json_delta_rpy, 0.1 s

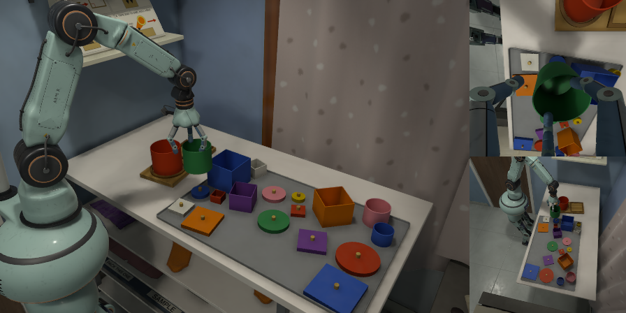R 427 -129 235, 1 -1 -100, 94 -35 2, 82, tips 0 -51 147, 41 25 146, -41 25 147. Base. Camera -371 -966 862, 67 54 -51, 62 -79 -2

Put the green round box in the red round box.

{"arm": {"position": {"x": 5.6, "y": 23.6, "z": 1.8}, "rotation": {"roll": 0.0, "pitch": -0.1, "yaw": -2.0}, "grip": 0.90, "index": {"index_x": 1.0, "index_y": 0.5, "index_z": -0.5}}}
